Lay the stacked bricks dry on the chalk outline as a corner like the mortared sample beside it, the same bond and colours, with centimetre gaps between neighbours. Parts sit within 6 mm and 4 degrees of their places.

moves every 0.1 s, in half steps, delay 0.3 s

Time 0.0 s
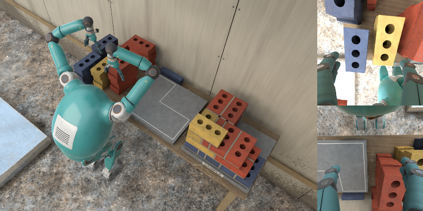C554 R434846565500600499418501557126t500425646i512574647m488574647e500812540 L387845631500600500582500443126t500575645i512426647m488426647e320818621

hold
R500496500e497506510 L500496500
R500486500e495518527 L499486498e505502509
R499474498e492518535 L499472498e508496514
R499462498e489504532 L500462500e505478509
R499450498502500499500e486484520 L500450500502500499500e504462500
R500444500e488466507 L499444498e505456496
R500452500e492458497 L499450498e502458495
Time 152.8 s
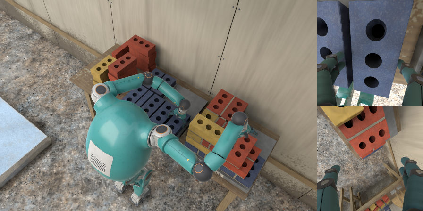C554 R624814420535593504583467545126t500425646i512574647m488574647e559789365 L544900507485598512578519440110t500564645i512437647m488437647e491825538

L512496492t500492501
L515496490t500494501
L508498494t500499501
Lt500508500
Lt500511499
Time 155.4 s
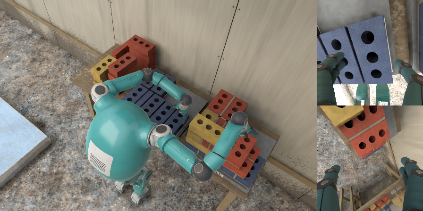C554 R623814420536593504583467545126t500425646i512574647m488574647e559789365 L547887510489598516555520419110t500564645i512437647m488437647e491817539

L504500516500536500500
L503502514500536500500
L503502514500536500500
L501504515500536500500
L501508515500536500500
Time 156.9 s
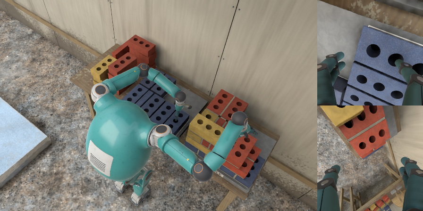C554 R623814420536593504583467545126t500425646i512574647m488574647e559789365 L550892521507598518464520409110t500564645i512437647m488437647e484817549

L500510500
L503522501
L503526501
L502526499
L500526500
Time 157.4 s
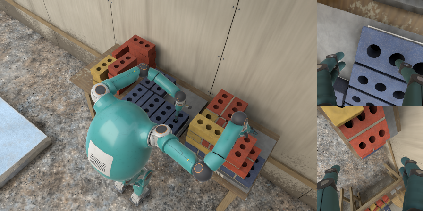C554 R623814420536593504583467545126t500425646i512574647m488574647e559789365 L550893522508598518462520410110t500564645i512437647m488437647e484818549

L500526500
L508516498
L514504493
L516500492
L513500495
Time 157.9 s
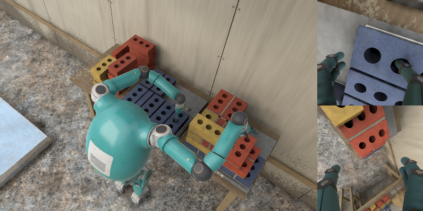C554 R623814420536593504583467545126t500425646i512574647m488574647e559789365 L550900522508598518462520410110t500564645i512437647m488437647e485822548

L511498494
hold
hold
hold
hold
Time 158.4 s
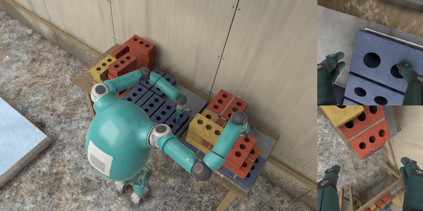C554 R623814420536593504583467545126t500425646i512574647m488574647e559789365 L552901521507598518461520410110t500564645i512437647m488437647e486823545

Lt500501500
hold
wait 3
L494498501
L483498506
L486498507
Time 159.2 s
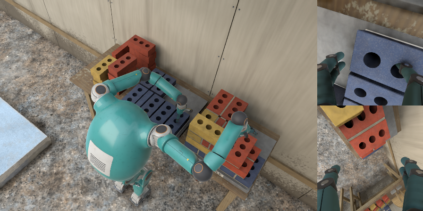C554 R623814420536593504583467545126t500425646i512574647m488574647e559789365 L553901521507598518461520410110t500564646i512437647m488437647e486823545

L493500504
hold
hold
L500490500t500504500i500495500m500495500
L500476500t500505500
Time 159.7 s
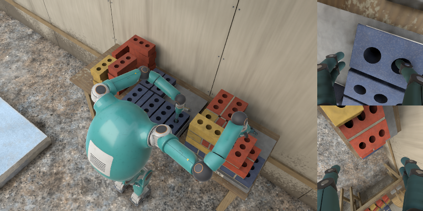C554 R623814420536593504583467545126t500425646i512574647m488574647e559789365 L550900522508598518462520410111t500565646i512437647m488437647e485822548

L497448504500498500500
L491424509500496500500
L475412522498490501500
L458414537496486502500
L446418548496482502500
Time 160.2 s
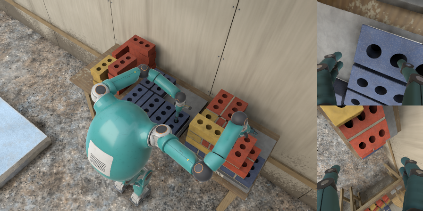C554 R623814420536593504583467545126t500425646i512574647m488574647e559789365 L550892522508598518463520409121t500569645i512432647m488432647e484819549

L440422554495480503500
L440424554493480504500
L440426554491480505500
L437430557492480502500e427462538
L434436559492478502500e423462533
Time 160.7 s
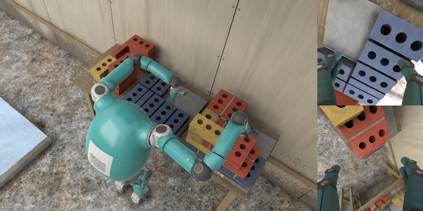C554 R623814420535593504583467545126t500425646i512574647m488574647e559789365 L537869534504599516477516404121t500570645i512432647m488432647e472805560

L427454563492476502500
L422474567494476501500
L420490571496474502500
L419496574498472501500
L418500572498472501500
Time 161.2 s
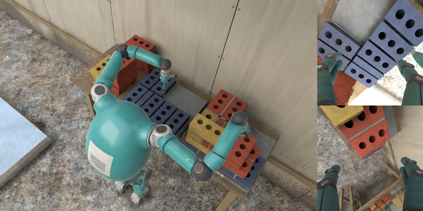C554 R623814420536593504583467545126t500425646i512574647m488574647e559789365 L518853550501600509497509400121t500570645i512432647m488432647e450796570

L418500572498474501500
L418500572500474500500e413496502
L418500572501474502500e415494497
L420500571501474502500e418498493
L420500571500474500500e425500489
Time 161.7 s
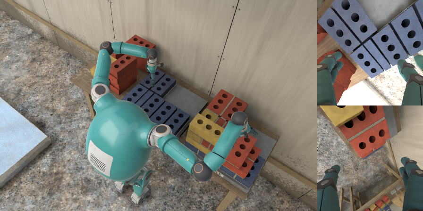C554 R623814420535593504583467545126t500425646i512574647m488574647e559789365 L495853569499600506523506403121t500570645i512432647m488432647e425797576

L419498573500472500500
L417500574500472500500
L418500572501474502500
L420500571501474502500
L418500572500474500500
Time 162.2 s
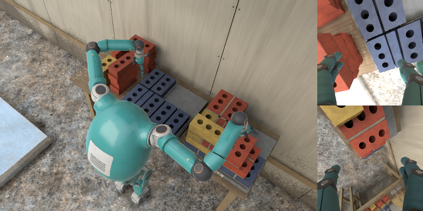C554 R623814420536593504583467545126t500425646i512574647m488574647e559789365 L472852589497600506547506412121t500570645i512432647m488432647e402796574

L418500572500474500500
L424498566503474501500
L434500559503478501500
L455500539500486500500e489492492
L475500522500492500500e495492496
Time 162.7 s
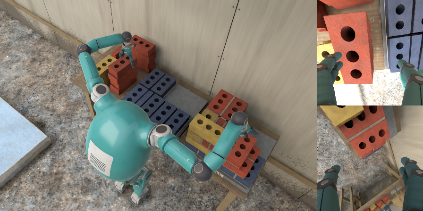C554 R623814420536593504583467545126t500425646i512574647m488574647e559789365 L450852608496600505567506426121t500570645i512432647m488432647e388797569

L491498509e500498500
hold
hold
hold
L499508498501500502500
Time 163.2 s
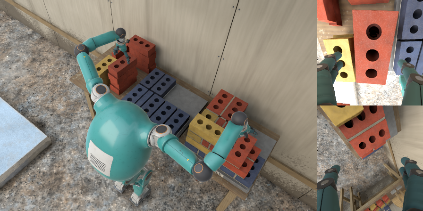C554 R623814420535593504583467545126t500425646i512574647m488574647e559789365 L441852616495600504574506433121t500570645i512432647m488432647e385797567

L499520498
L499540498
L499556498
L500564500
L500562500
L500546500
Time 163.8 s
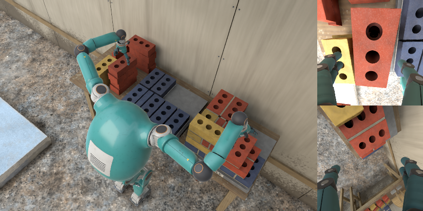C554 R623814420536593504583467545126t500425646i512574647m488574647e559789365 L441857616495600505574507433121t500570645i512432647m488432647e385798567

L500526500
L500512500
hold
hold
hold
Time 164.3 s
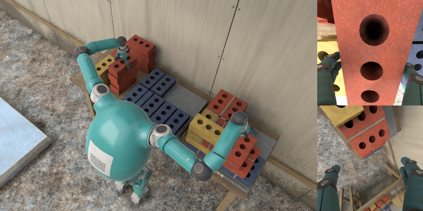C554 R623814420536593504583467545126t500425646i512574647m488574647e559789365 L441870616495600505574507433121t500570645i512432647m488432647e385802569

Lt500494500i500505500m500505500
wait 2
Lt500497500i500504500m500504500
Li500504500m500504500
Lt500503500i500504500m500504500
Li500504500m500504500
Li500504500m500504500
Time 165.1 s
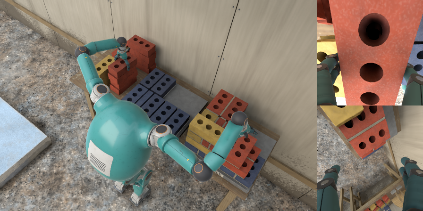C554 R623814420536593504583467545126t500425646i512574647m488574647e559789365 L441871616495600505574507433109t500564646i512438647m488438647e385802569

Li500504500m500504500
Li500504500m500504500
Li500504500m500504500
Li500504500m500505500
Li500505500m500505500
Lt500496500i500501500m500501500
Lt500482502i500510501m500510501
Lt500468501i500520500m500520500
Lt500460499i500530498m500530498
hold
